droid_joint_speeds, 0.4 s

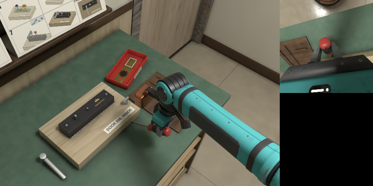R joints 13 -9 111 0 77 -16, 548 -108 117, 0 0 -100, -7 100 0, 33. Base. Camera 250 427 992, 41 -52 -75, -72 -69 8

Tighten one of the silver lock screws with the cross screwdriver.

[-0.03, 0.08, -0.20, 0.00, 0.12, 0.03, 0.75, 0.000, 0.000, 0.000]
